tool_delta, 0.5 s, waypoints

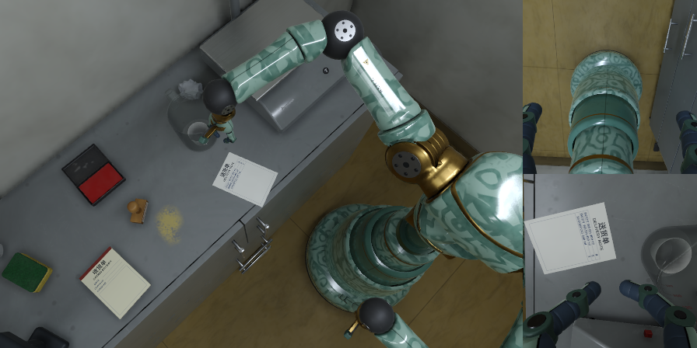R -88 833 353, -8 100 -6, -83 -3 55, 12, tips 0 -11 96, 0 11 97. L 231 989 -33, 0 100 0, -69 0 72, 83, tips 0 50 96, 0 -49 97. Camera 1015, 0 95 30, 100 0 0

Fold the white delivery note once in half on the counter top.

R503438600504491483499t500501500i500500500 L500500500500500500500
